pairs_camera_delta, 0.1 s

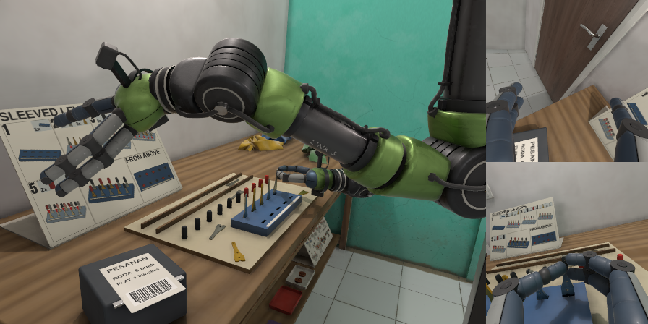R 96 31 936, -90 -12 41, 42 -10 90, 0, tips 0 -9 129, 12 7 131, -12 7 132. L -232 -22 432, -86 50 -6, -38 -56 74, 126, tips 0 75 145, 12 -74 147, -12 -74 147. Base. Camera 364, 4 -96 -27

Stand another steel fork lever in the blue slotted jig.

R: position x=-1 y=+2 z=+1 rotation rx=+2.2 ry=+0.4 rz=-1.1 thumb thumb_x=+0 thumb_y=+5 thumb_z=-3 index index_x=+0 index_y=-4 index_z=-2 middle middle_x=+0 middle_y=-4 middle_z=-2 | L: position x=+0 y=+0 z=+0 rotation rx=+0.0 ry=+0.0 rz=-0.1 index index_x=+0 index_y=+0 index_z=+0 | base forward=+0 left=+0 turn_left=+0.0
